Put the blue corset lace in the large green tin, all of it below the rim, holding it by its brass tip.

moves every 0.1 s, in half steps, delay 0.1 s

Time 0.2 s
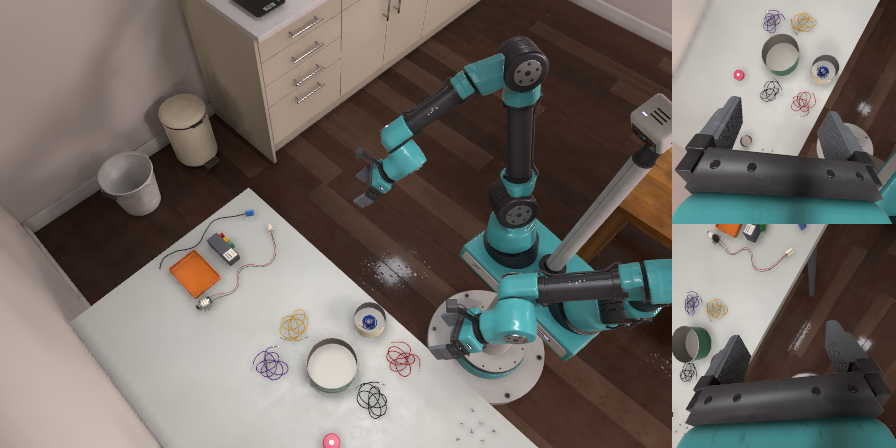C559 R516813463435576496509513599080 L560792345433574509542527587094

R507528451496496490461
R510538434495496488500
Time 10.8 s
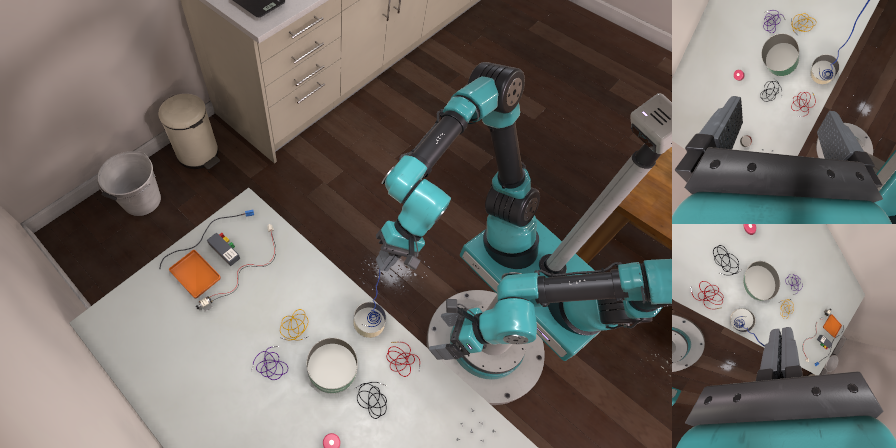C559 R526762381450577460418444495002 L560792345433574509542527587094

R504368502488484532500
R506368500490484533500
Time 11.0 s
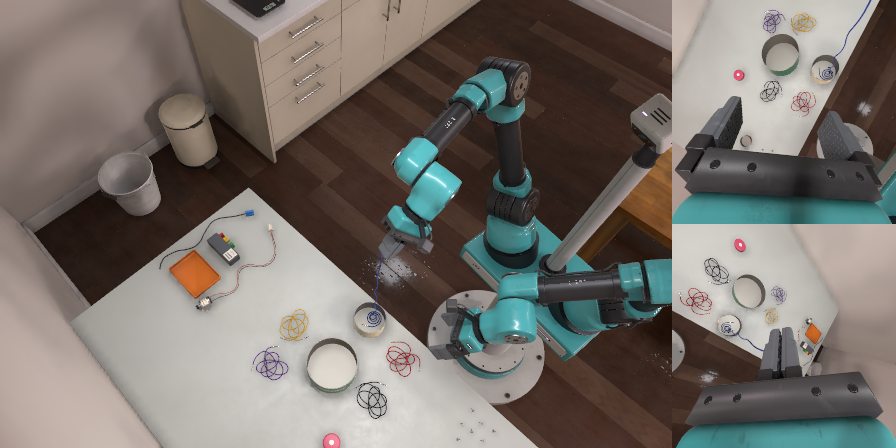C559 R526747382444568453426434492002 L560792345433574509542527587094

R506368500490484536500
R504370502488486538500
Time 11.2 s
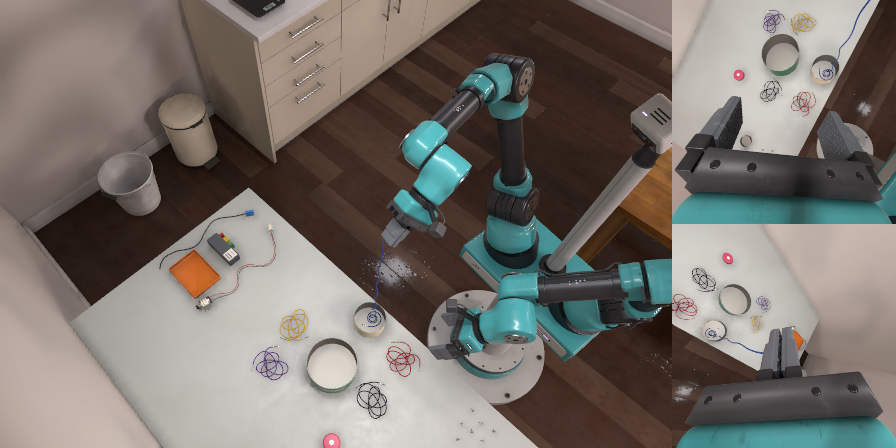C559 R527729382437556446438422491002 L560792345433574509542527587094

R504372502487488536500
R503370500488488535500
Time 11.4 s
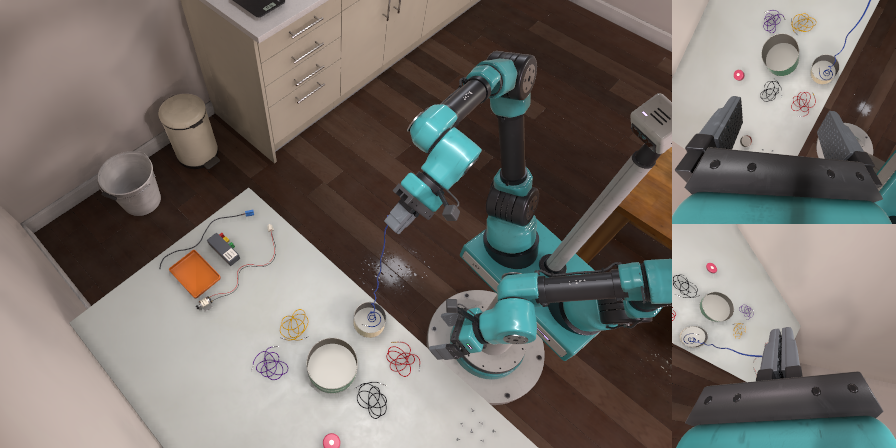C559 R528714382433544440450414492002 L560792345433574509542527587094

R503368500488490538500
R503372500488492538500
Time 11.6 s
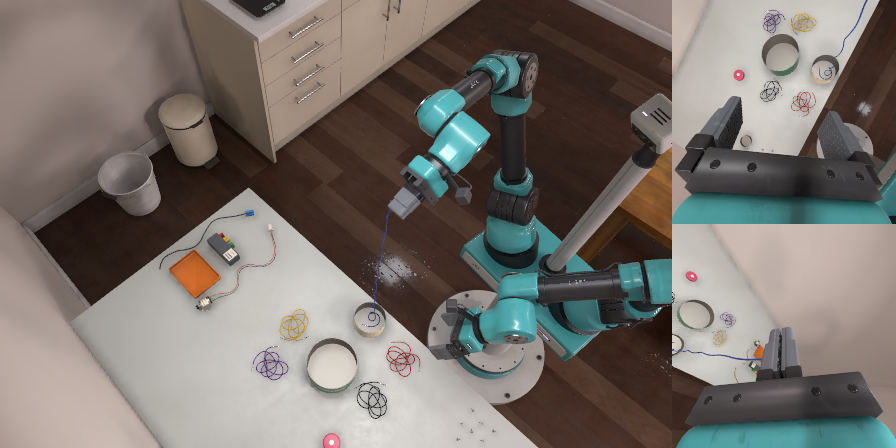C559 R528700382430533436463407494002 L560792345433574509542527587094

R503370500487492539500
R501370499485494537500
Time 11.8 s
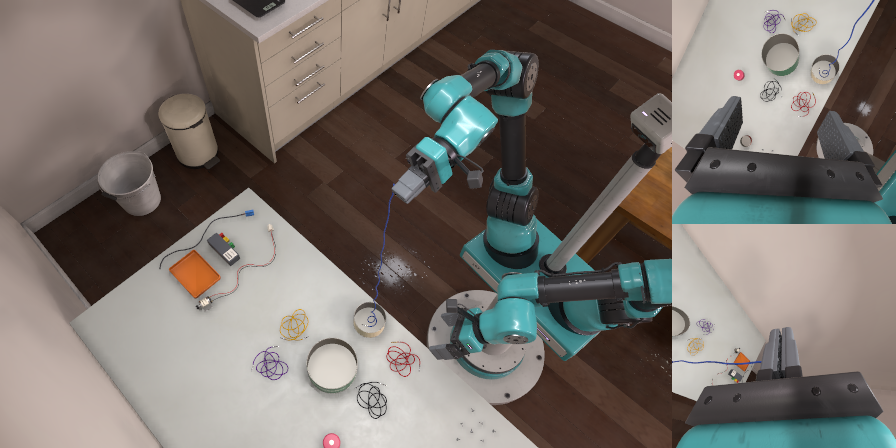C559 R528685382429519433477403497002 L560792345433574509542527587094

R501372499483496537500
R499370499481498539500
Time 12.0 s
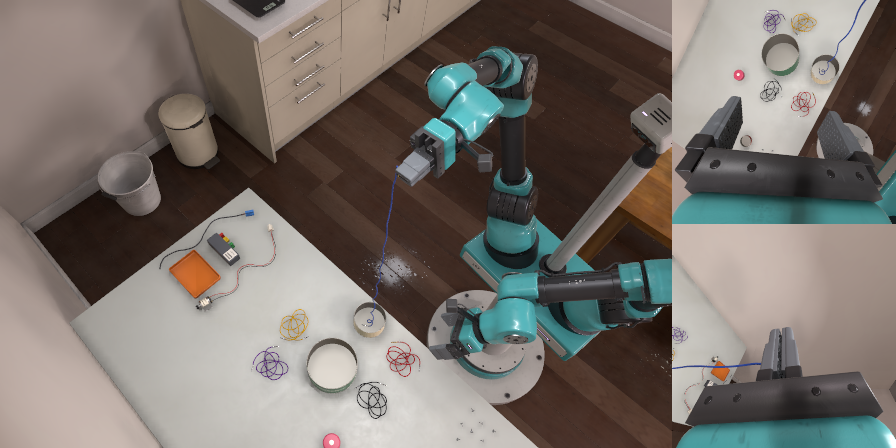C559 R528674382428509431487401501002 L560792345433574509542527587094

R500370500480498537500
R497370494478500536500
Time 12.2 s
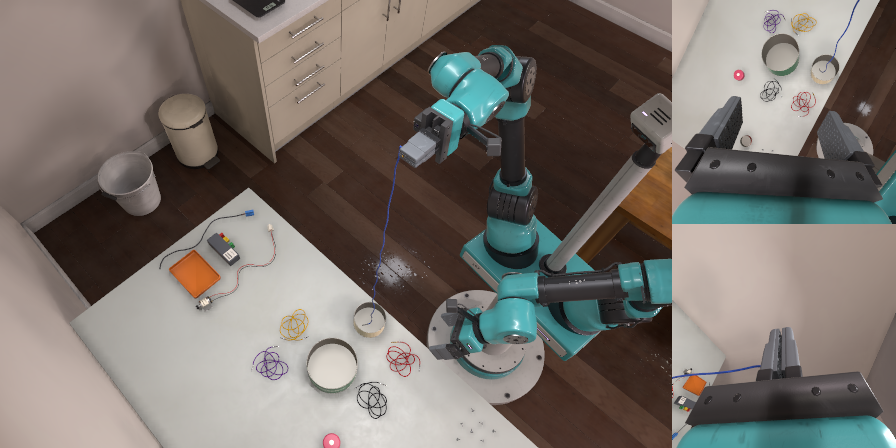C559 R529660382428494431501400508002 L560792345433574509542527587094

R487386482477502534500
R475402463477504534500
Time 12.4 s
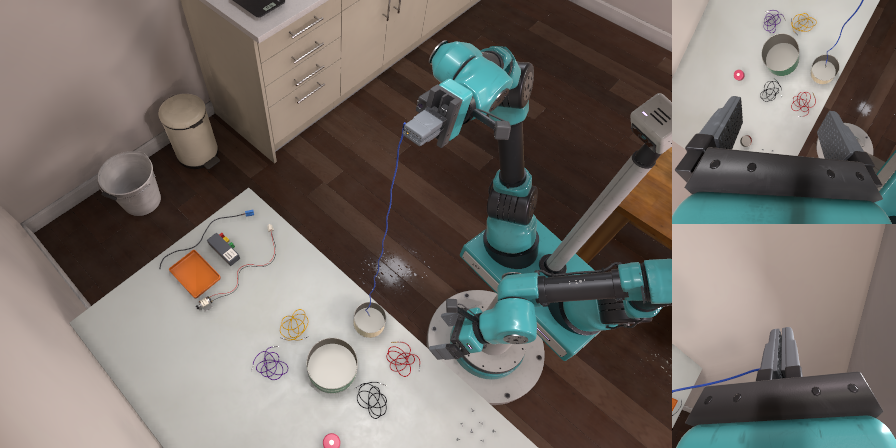C559 R528643381431475432517403518002 L560792345433574509542527587094

R471434456484506528500
R470466452492506521500
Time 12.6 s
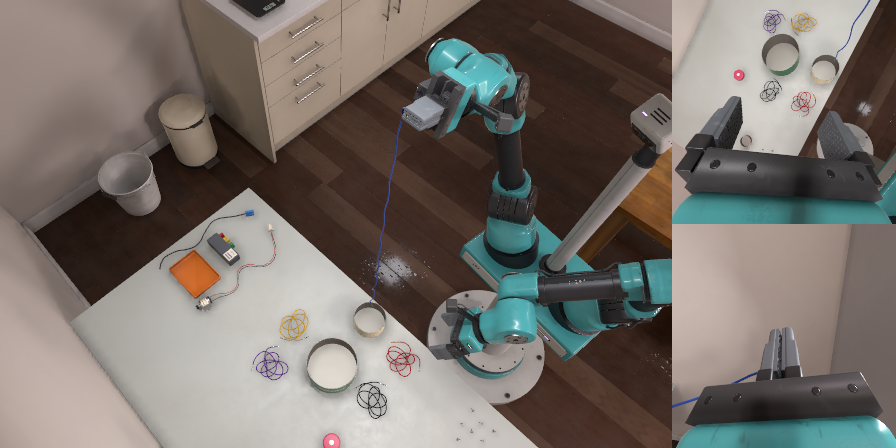C559 R525636378432466435526406523002 L560792345433574509542527587094

R468486456498506518500
R466496453499506517500
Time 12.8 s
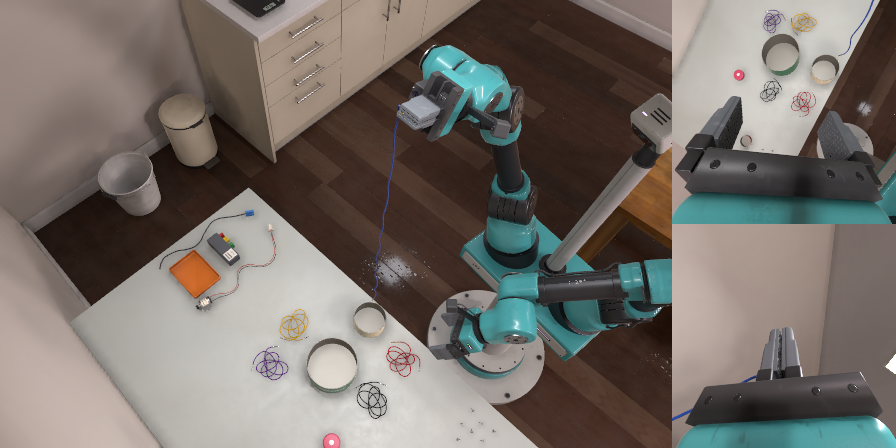C559 R522633373433460437533408524002 L560792345433574509542527587094

R467502454499508517500
R467506454502510517500
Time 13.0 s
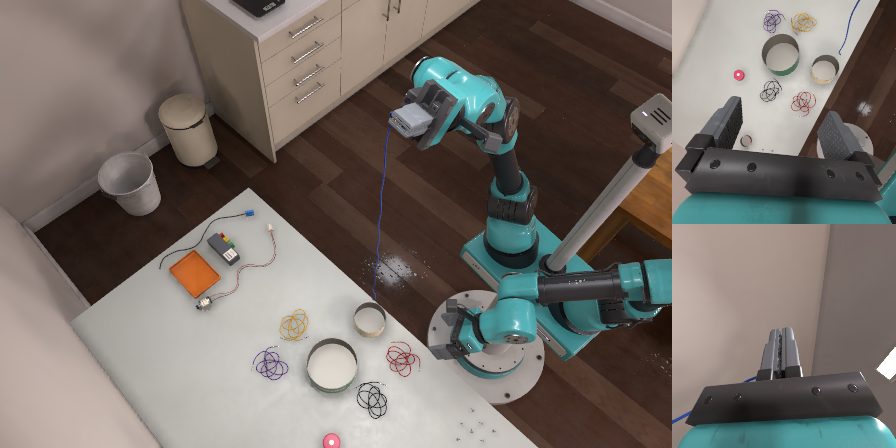C559 R519633368435456439539411523002 L560792345433574509542527587094

R468508456503510519500
R467514454505512517500
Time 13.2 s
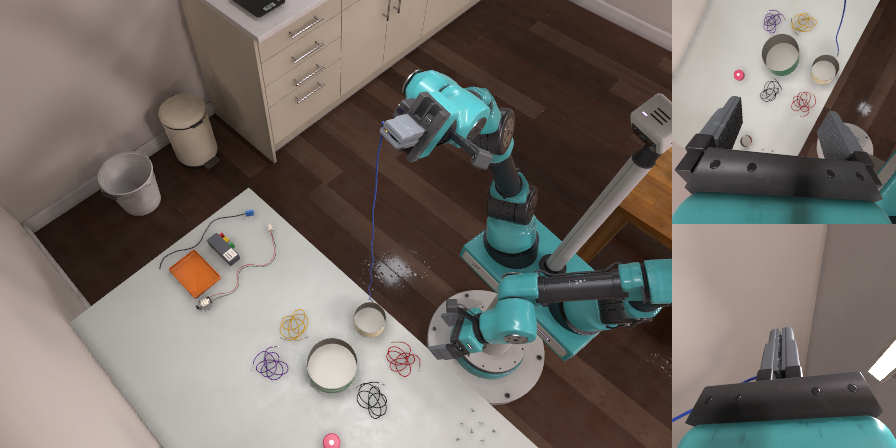C559 R515634362436451441547414519002 L560792345433574509542527587094

R467518454506512519500
R468524456509514519500
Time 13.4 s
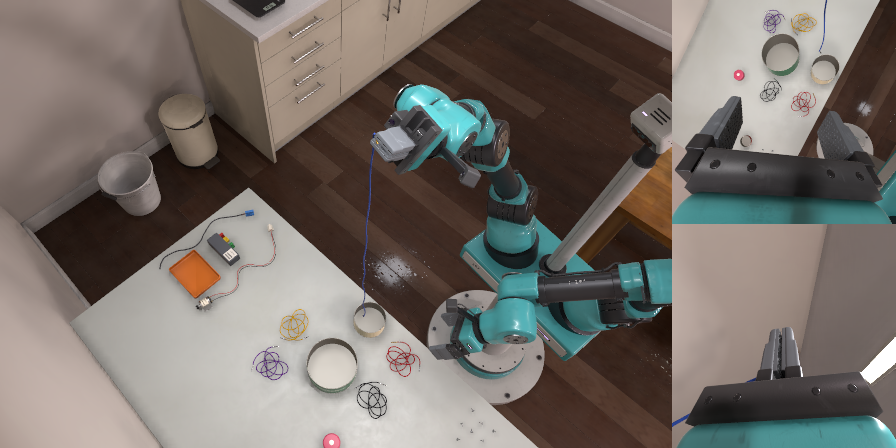C559 R512635359436449443552416516002 L560792345433574509542527587094

R468530459512514516500
R468532459513514515500
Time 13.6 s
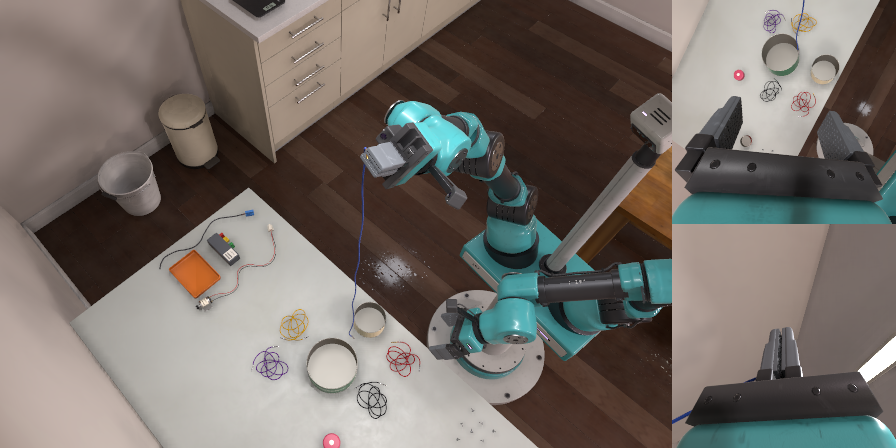C559 R508639353437447444560420508002 L560792345433574509542527587094

R464538457515514514500
R469536460515514514500
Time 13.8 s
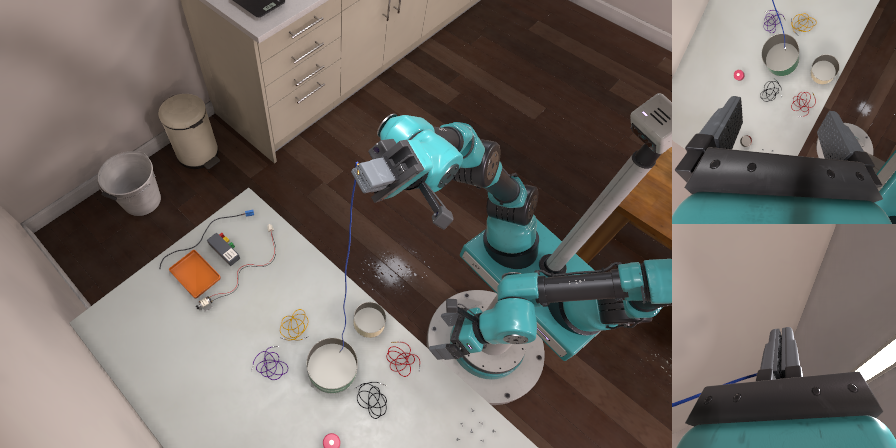C559 R505642349436447444563423502002 L560792345433574509542527587094

R481524476
hold
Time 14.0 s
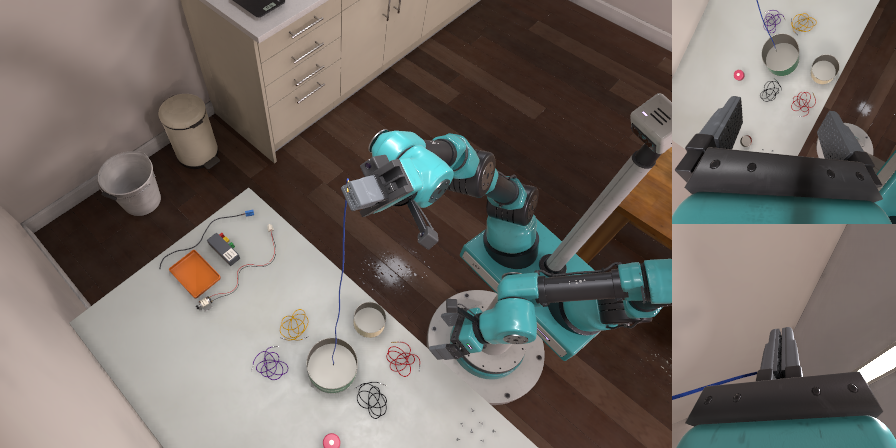C559 R502646345436446445567426495002 L560792345433574509542527587094

R501500501500500500500
hold
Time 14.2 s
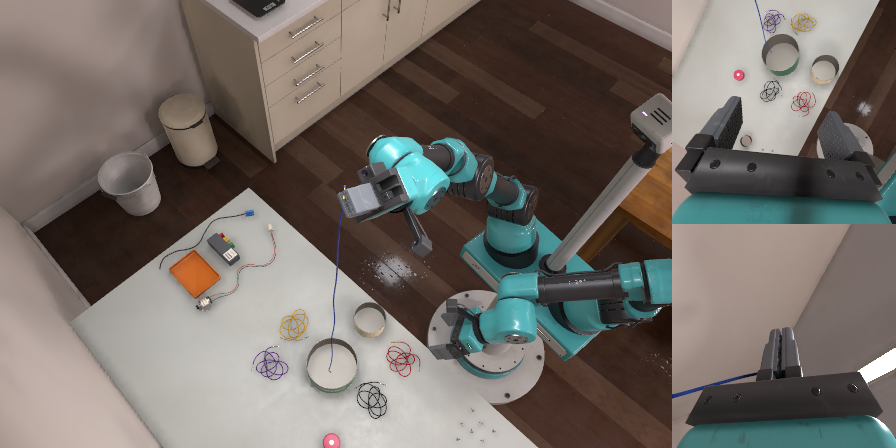C559 R502646345436446445567426495002 L560792345433574509542527587094

R500500500
hold
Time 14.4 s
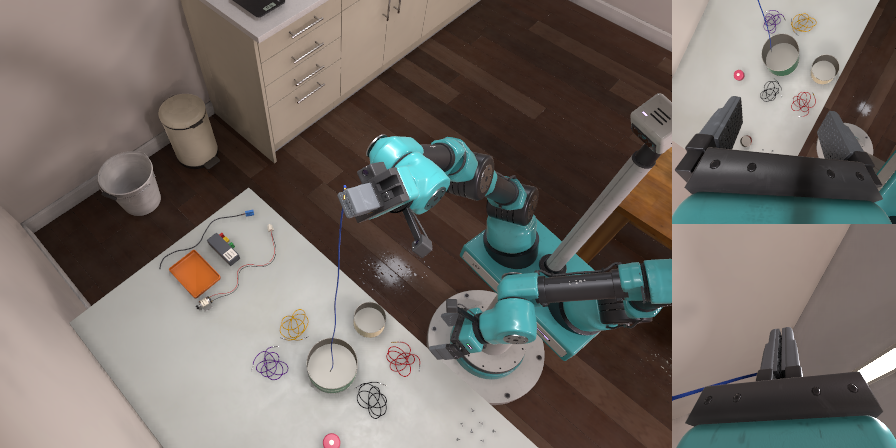C559 R502646345436446445567426495002 L560792345433574509542527587094

hold
hold
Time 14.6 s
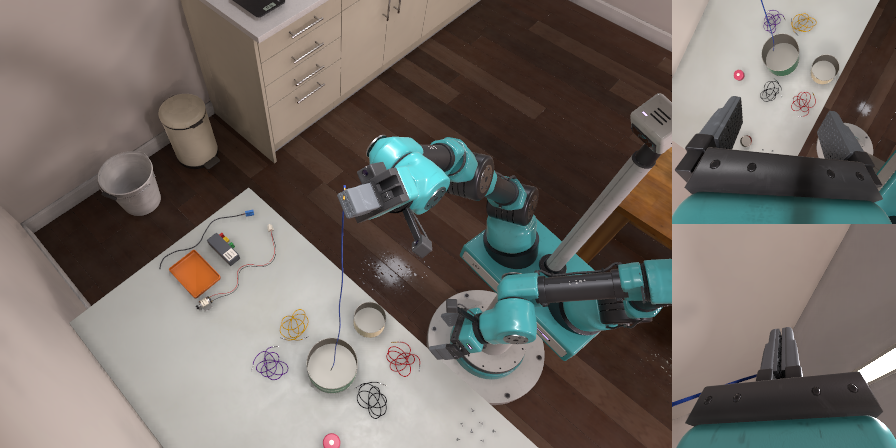C559 R502646345436446445567426495002 L560792345433574509542527587094

hold
hold
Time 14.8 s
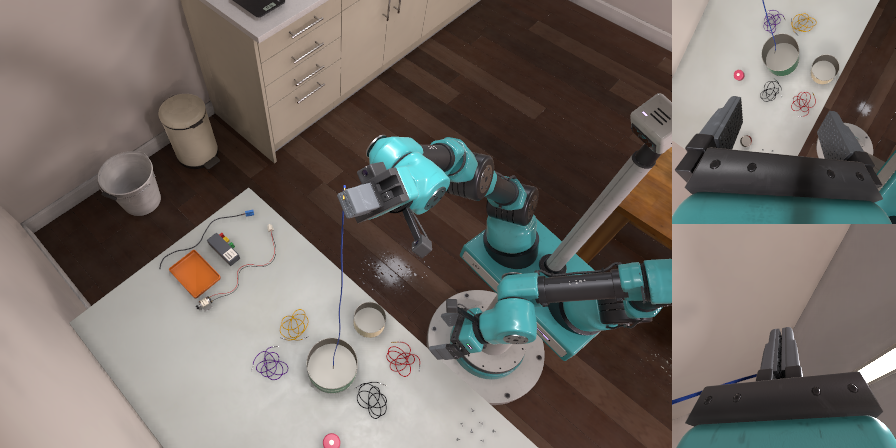C559 R502646345436446445567426495002 L560792345433574509542527587094

hold
hold
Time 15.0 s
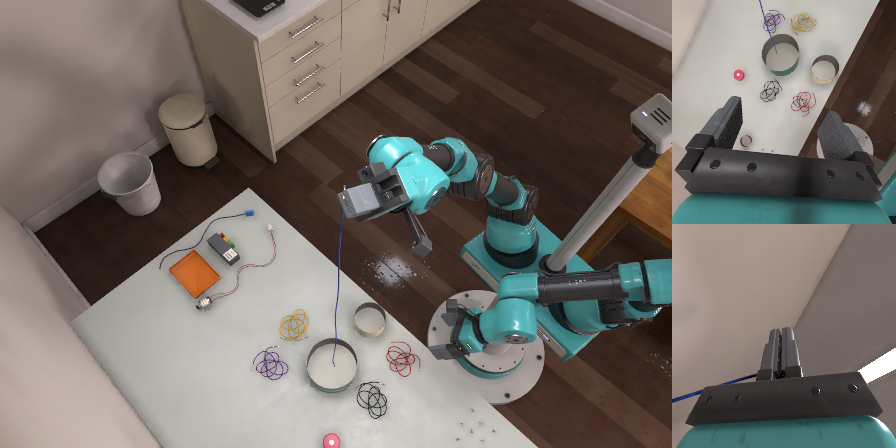C559 R502646345436446445567426495002 L560792345433574509542527587094

hold
hold
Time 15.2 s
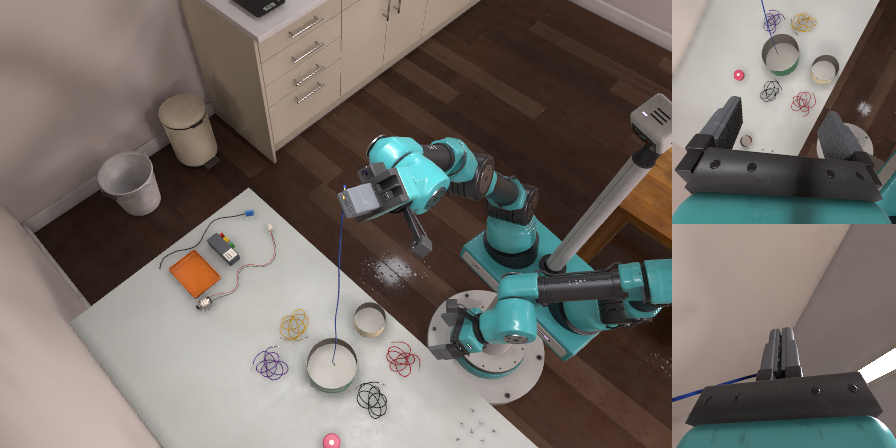C559 R502646345436446445567426495002 L560792345433574509542527587094

hold
hold
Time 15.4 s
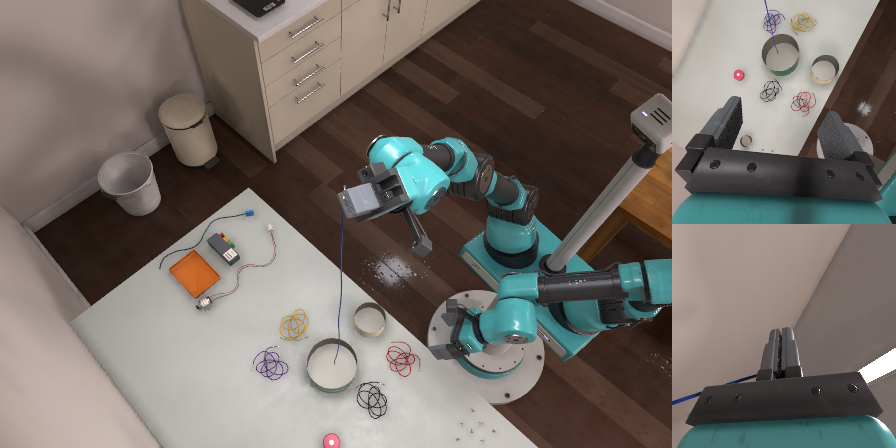C559 R502646345436446445567426495002 L560792345433574509542527587094

hold
hold
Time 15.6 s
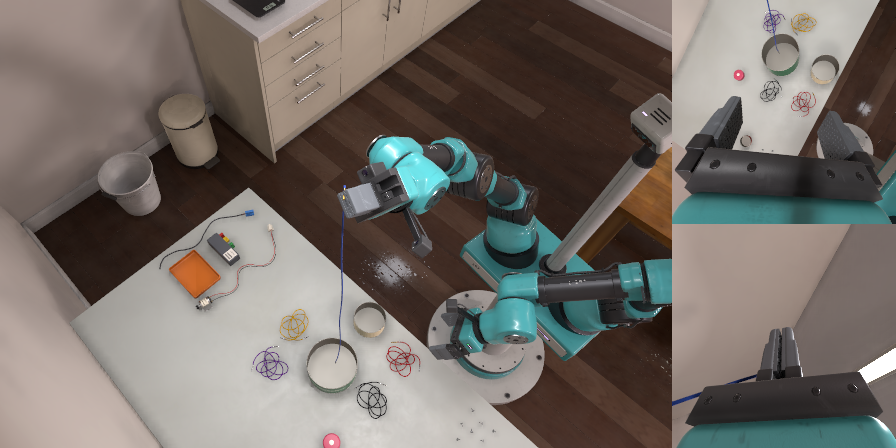C559 R502646345436446445567426495002 L560792345433574509542527587094

hold
hold
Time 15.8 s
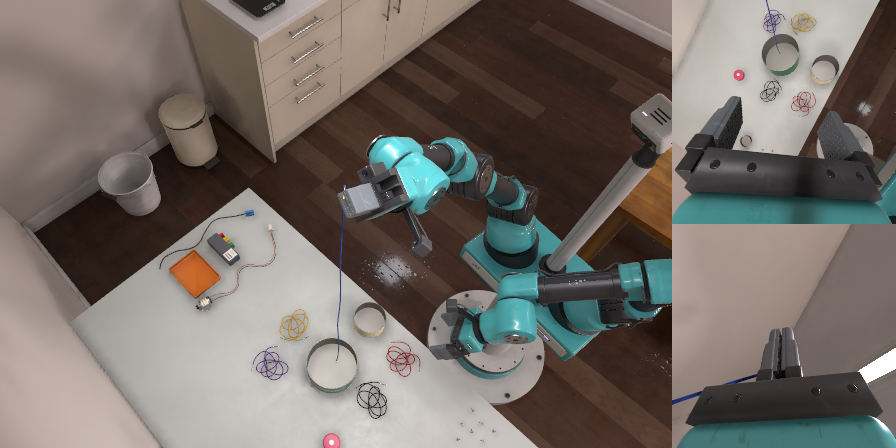C559 R502646345436446445567426495002 L560792345433574509542527587094

hold
hold
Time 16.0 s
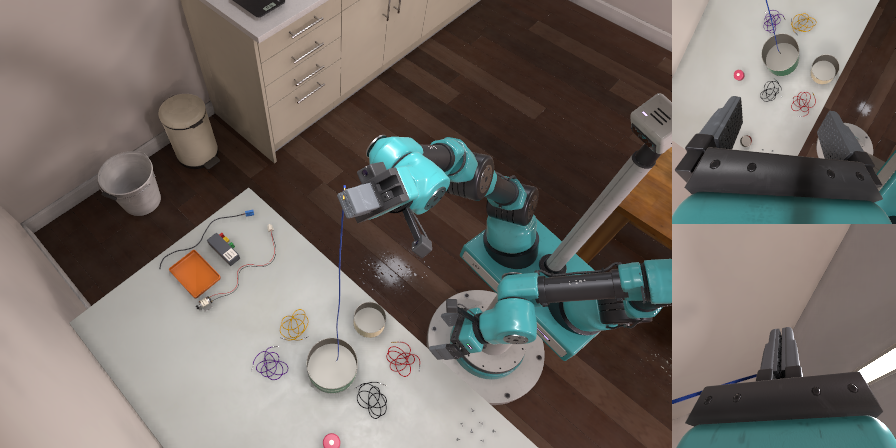C559 R502646345436446445567426495002 L560792345433574509542527587094

hold
hold
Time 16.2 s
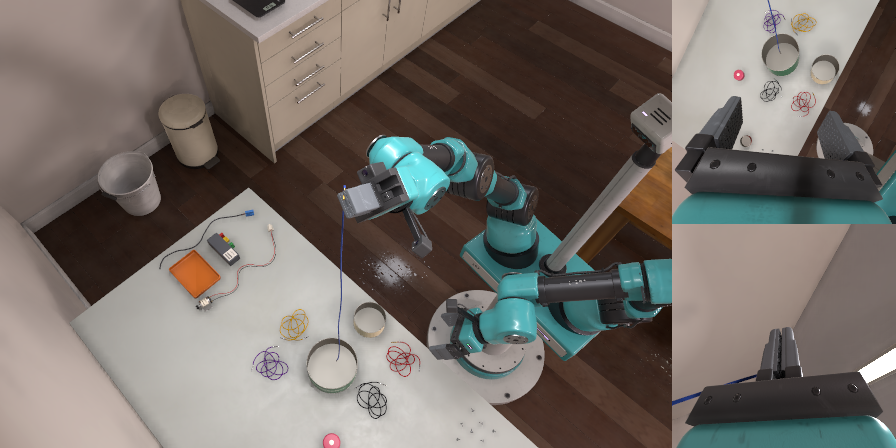C559 R502646345436446445567426495002 L560792345433574509542527587094

hold
hold
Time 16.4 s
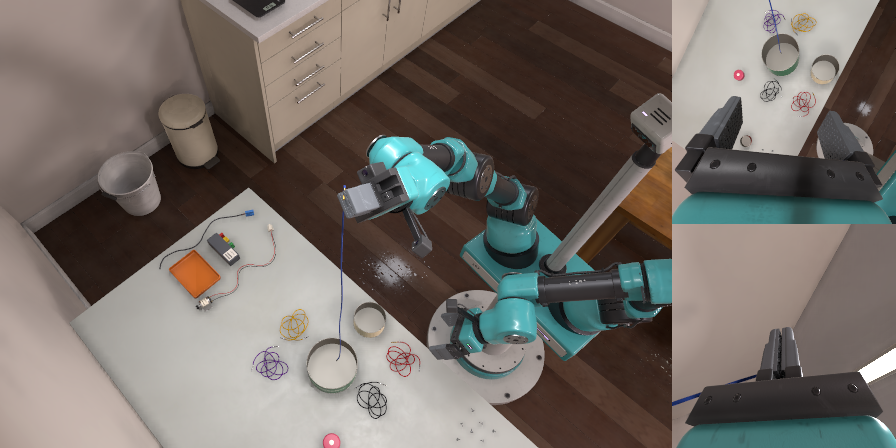C559 R502646345436446445567426495002 L560792345433574509542527587094

hold
hold
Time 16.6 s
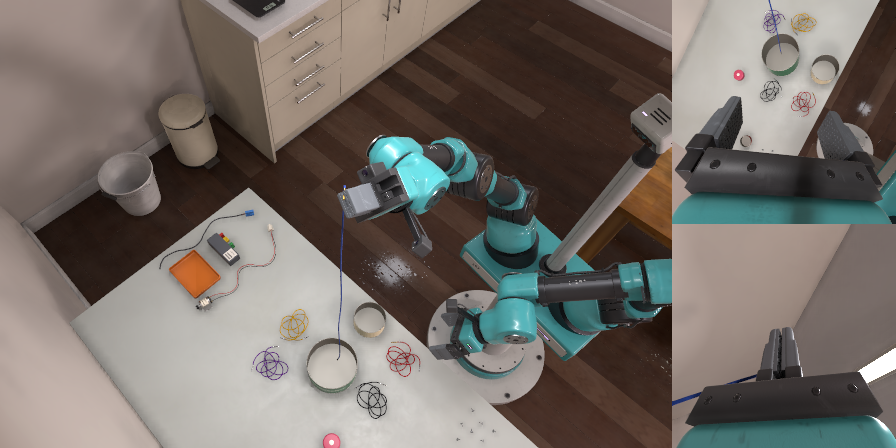C559 R502646345436446445567426495002 L560792345433574509542527587094

hold
hold
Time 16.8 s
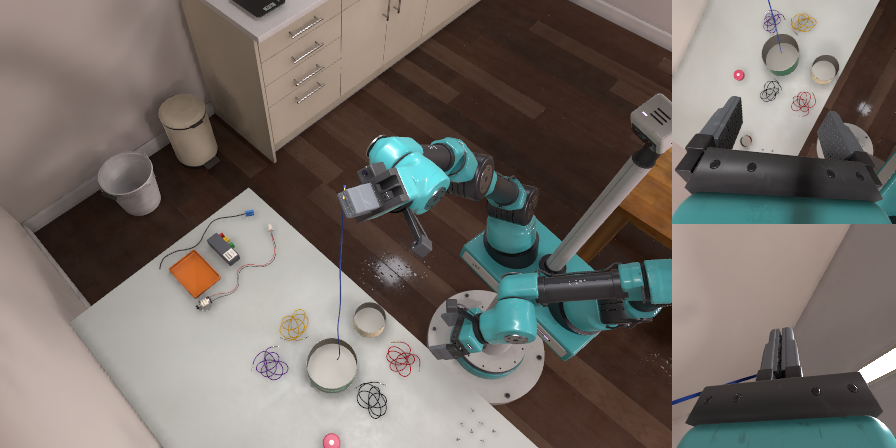C559 R502646345436446445567426495002 L560792345433574509542527587094

hold
hold
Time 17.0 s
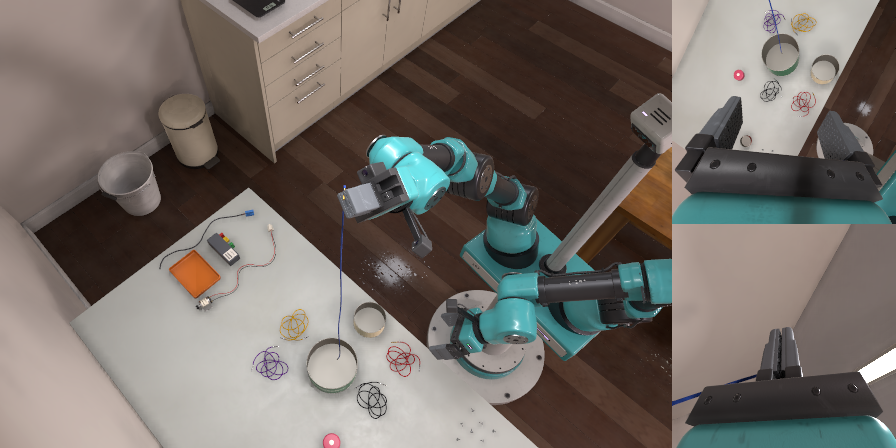C559 R502646345436446445567426495002 L560792345433574509542527587094

hold
hold
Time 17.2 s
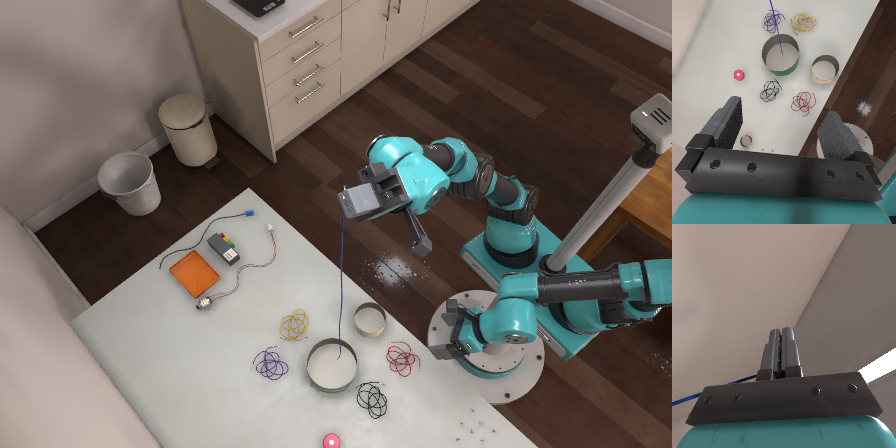C559 R502646345436446445567426495002 L560792345433574509542527587094

hold
hold
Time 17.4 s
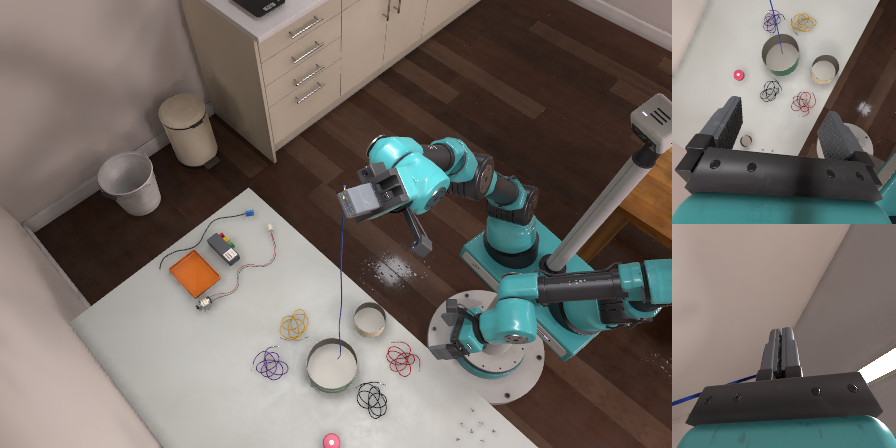C559 R502646345436446445567426495002 L560792345433574509542527587094

hold
hold
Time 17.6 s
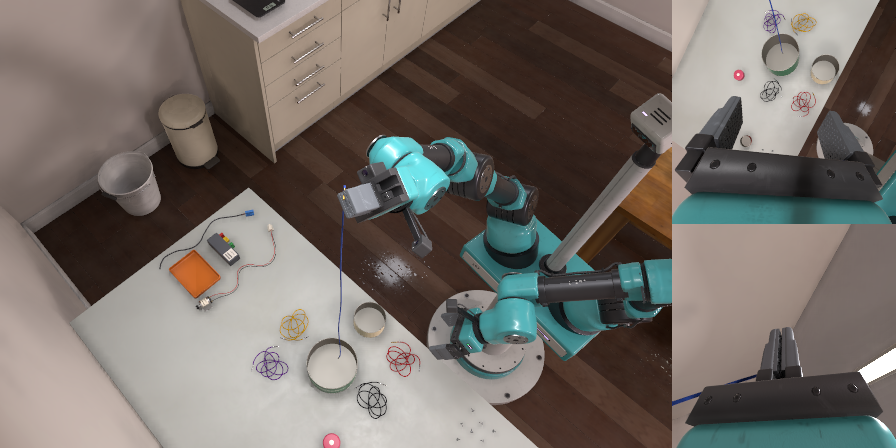C559 R502646345436446445567426495002 L560792345433574509542527587094

hold
hold
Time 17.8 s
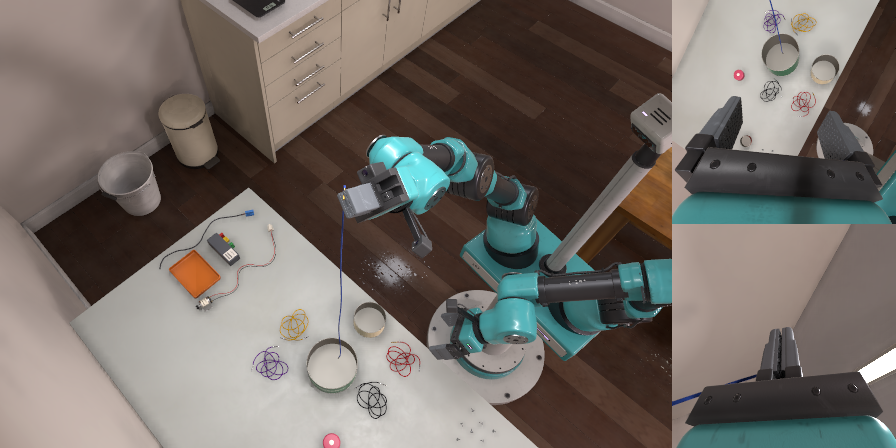C559 R502646345436446445567426495002 L560792345433574509542527587094

hold
hold
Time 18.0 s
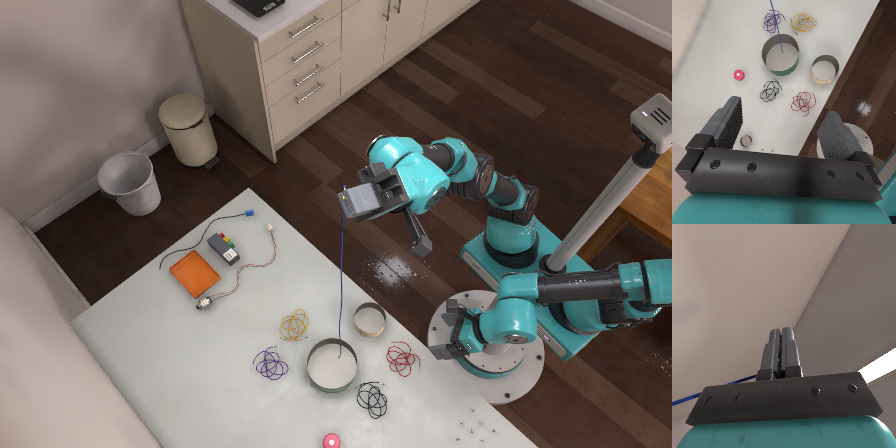C559 R502646345436446445567426495002 L560792345433574509542527587094

hold
hold
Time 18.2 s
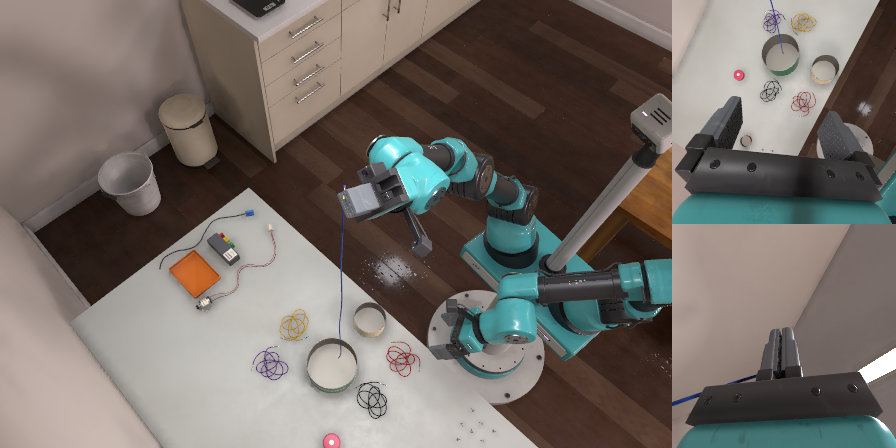C559 R502646345436446445567426495002 L560792345433574509542527587094

hold
hold
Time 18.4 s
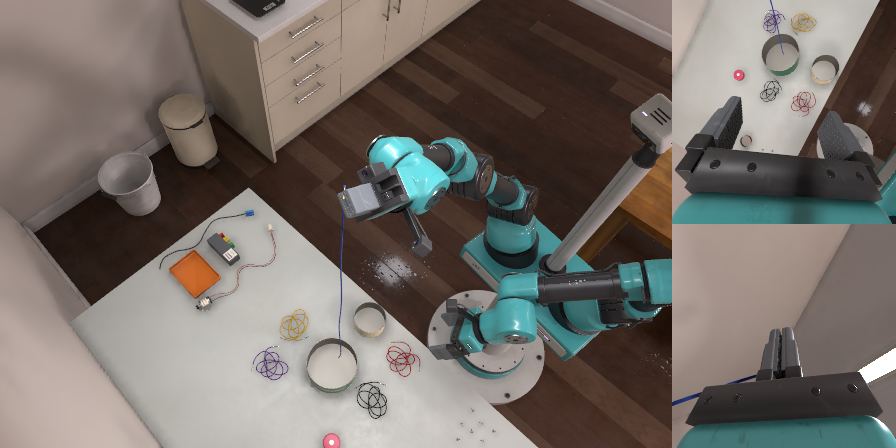C559 R502646345436446445567426495002 L560792345433574509542527587094

hold
hold
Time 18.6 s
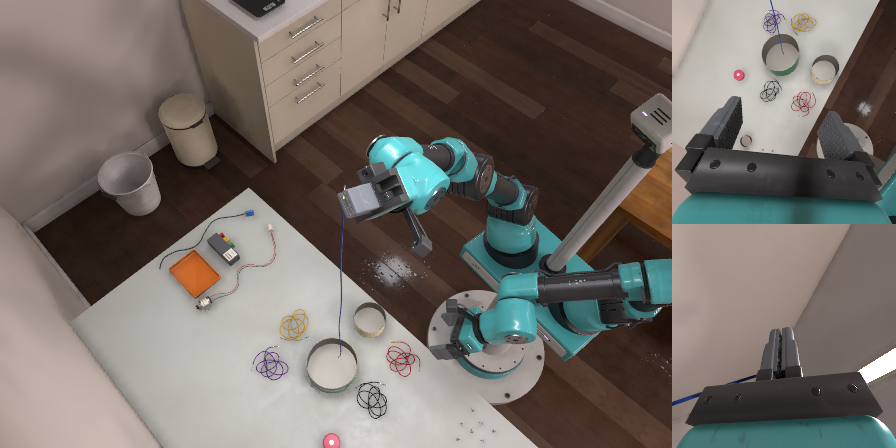C559 R502646345436446445567426495002 L560792345433574509542527587094

hold
hold
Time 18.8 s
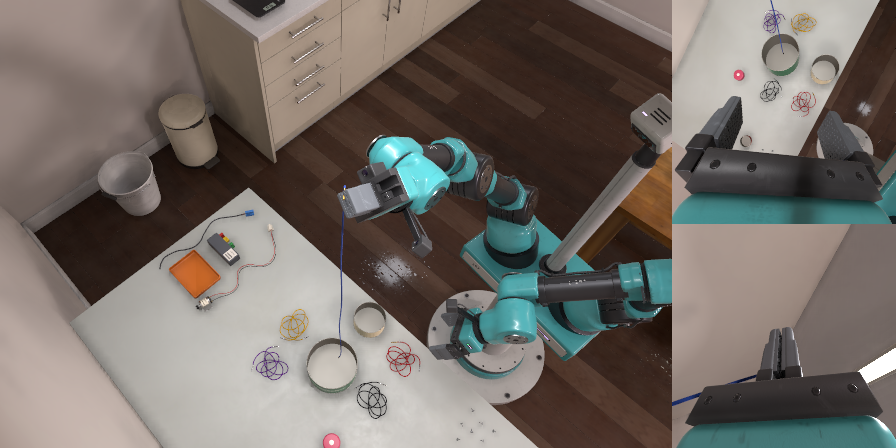C559 R502646345436446445567426495002 L560792345433574509542527587094

hold
hold
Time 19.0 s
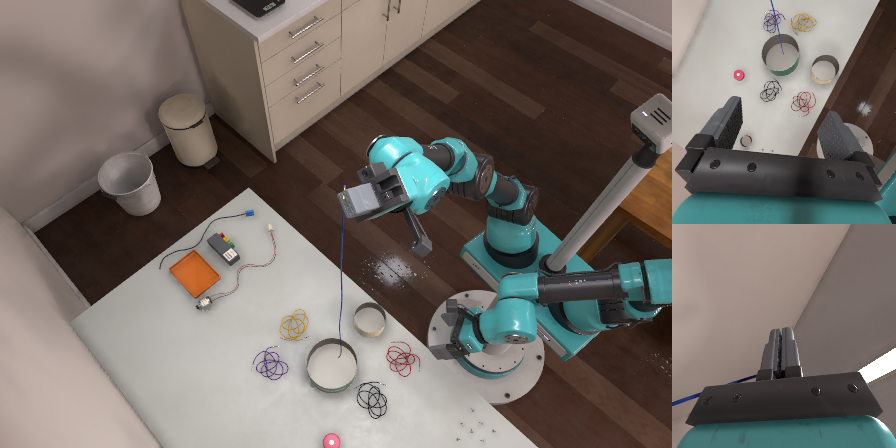C559 R502646345436446445567426495002 L560792345433574509542527587094

hold
hold
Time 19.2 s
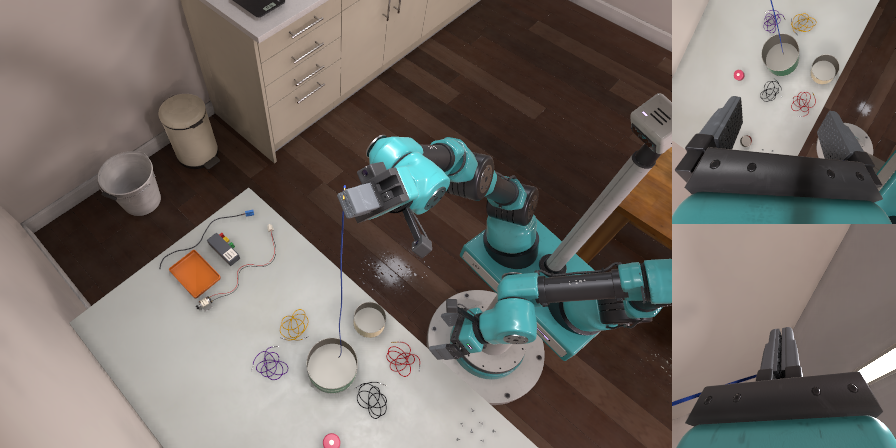C559 R502646345436446445567426495002 L560792345433574509542527587094

hold
hold
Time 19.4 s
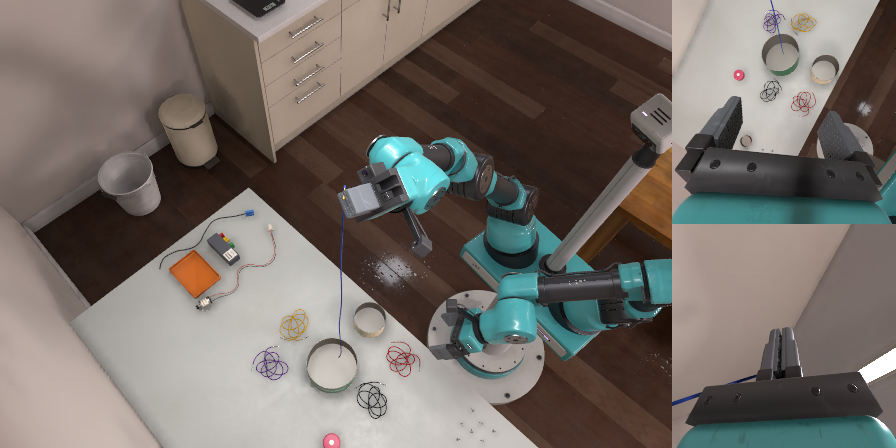C559 R502646345436446445567426495002 L560792345433574509542527587094

hold
hold
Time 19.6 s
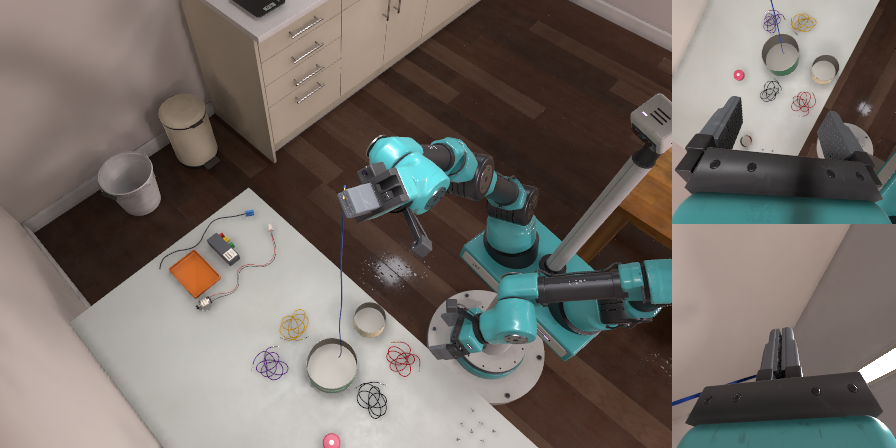C559 R502646345436446445567426495002 L560792345433574509542527587094

R496526498509498489500
R492558494520496477500
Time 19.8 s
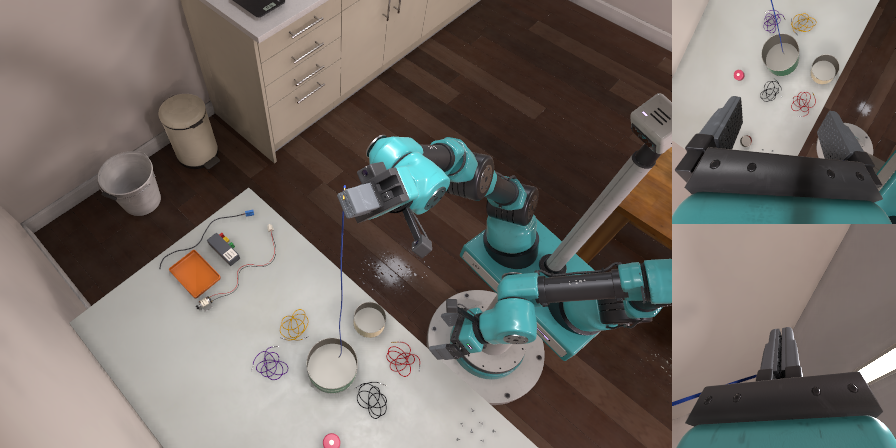C559 R501647345436448444566425494002 L560792345433574509542527587094

R490580495524494473500
R486600491526494472500
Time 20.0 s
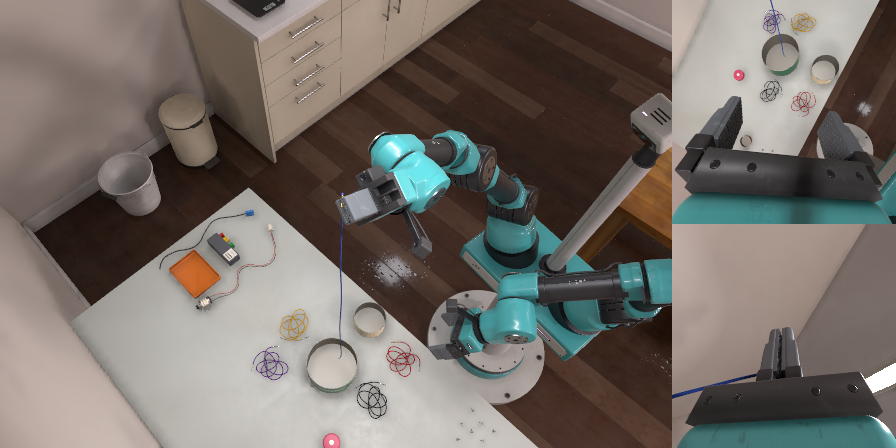C559 R500654344432459439559420489002 L560792345433574509542527587094

R486606494523496471500
R489612491521498470500
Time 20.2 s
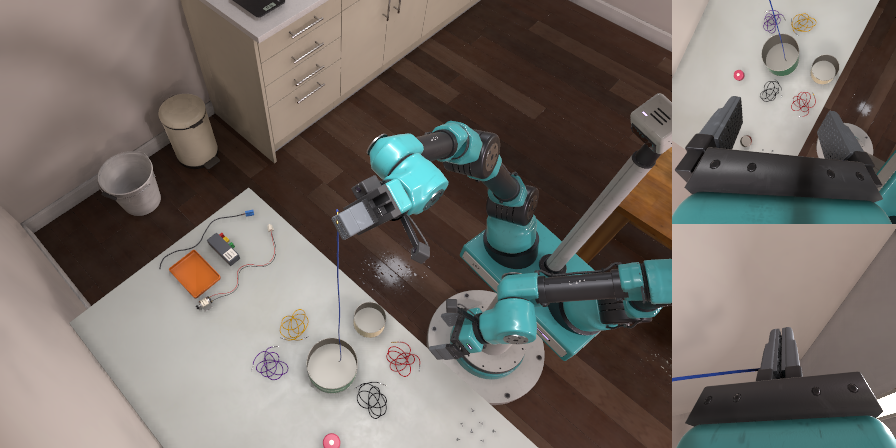C559 R498669343429475434548414481002 L560792345433574509542527587094

R495610494521498470500
R499612499523498469500
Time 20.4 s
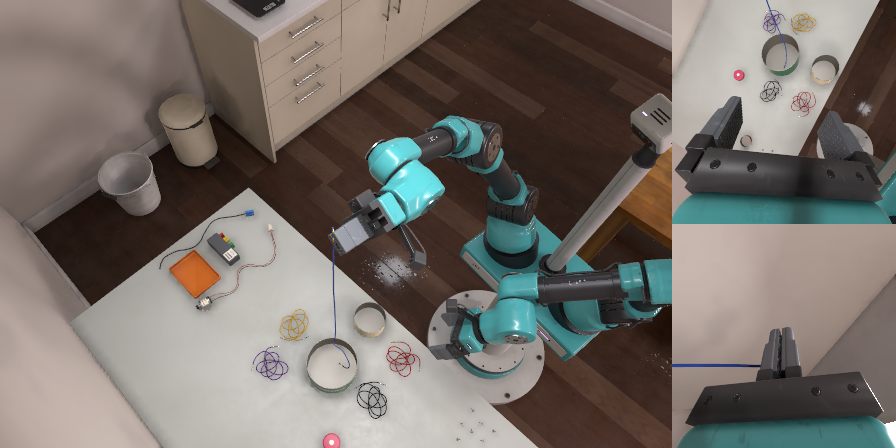C559 R498681342428488432538411475002 L560792345433574509542527587094

R501610501520500468500
R503608500519502467500
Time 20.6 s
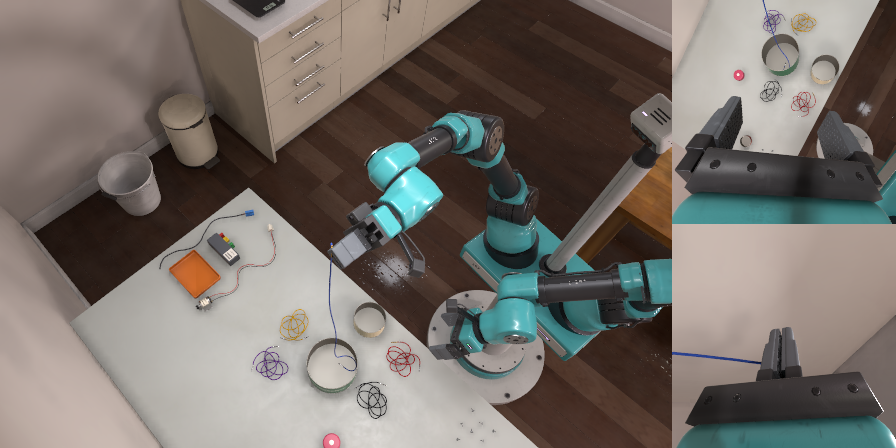C559 R498690342427499431531410469002 L560792345433574509542527587094

R503610500519502467500
R503608500517502468500
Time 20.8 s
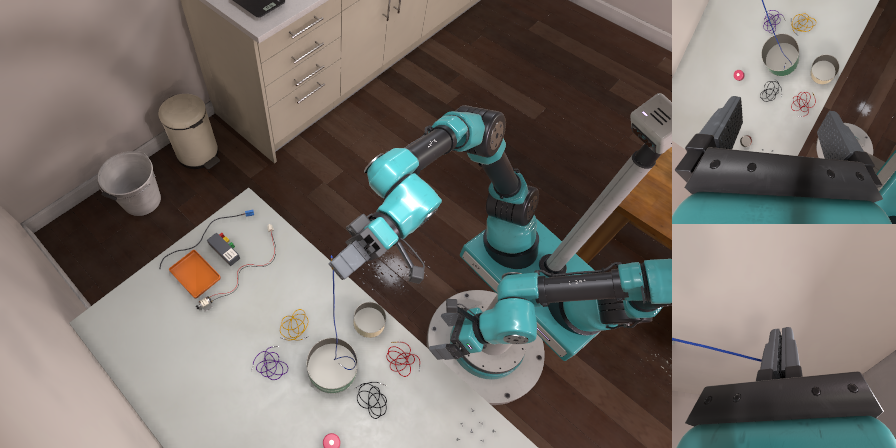C559 R498706342428516433516409461002 L560792345433574509542527587094

R503606503517504468500
R501608501516506467500
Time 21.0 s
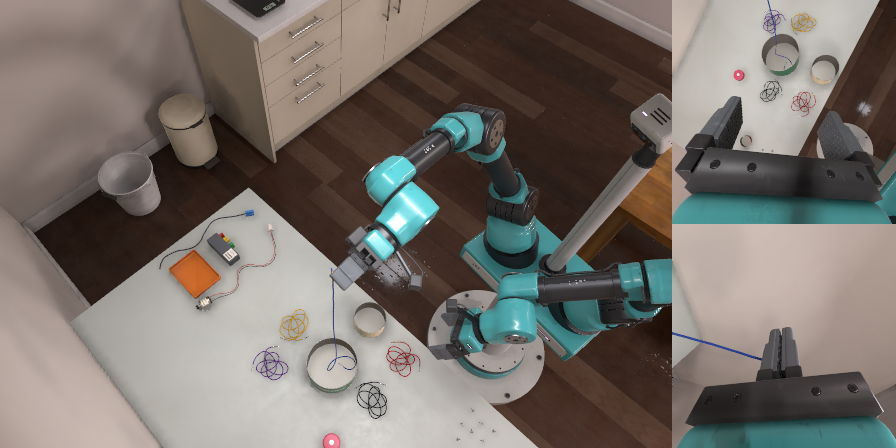C559 R498714343429525434508410457002 L560792345433574509542527587094

R501608501514506468500
R503608500514506468500
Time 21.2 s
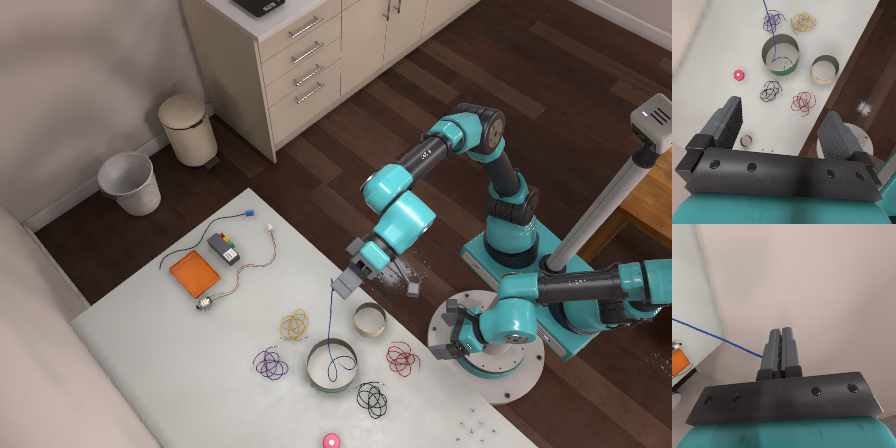C559 R499729343432540438493413451002 L560792345433574509542527587094

R503608500514508468500
R501608499514508471500
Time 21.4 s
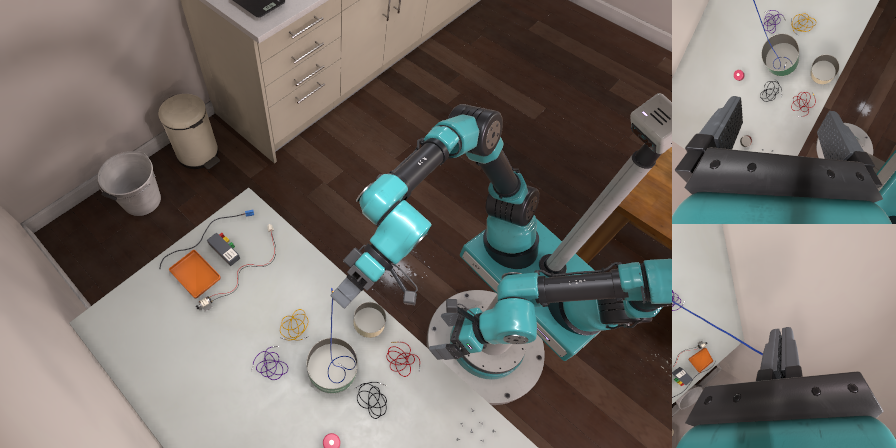C559 R499741343436551443481417447002 L560792345433574509542527587094

R500606500513508472500
R500610500511510474500
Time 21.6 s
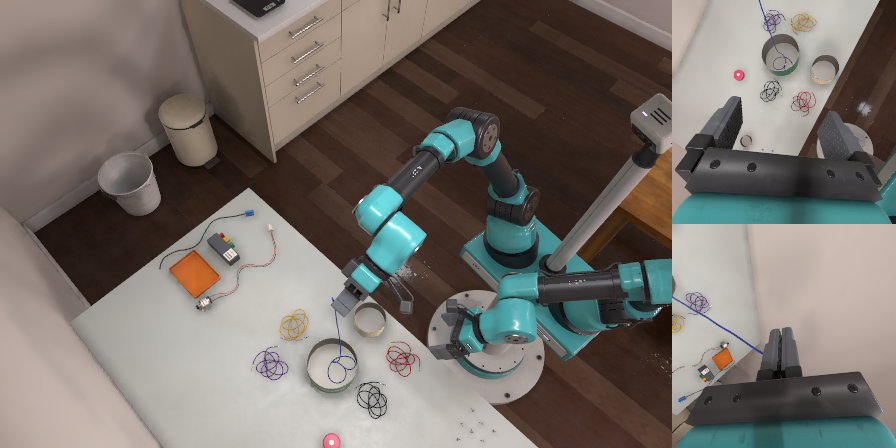C559 R499750343439558446474421444002 L560792345433574509542527587094

R499608499510510475500
R500610497511510476500
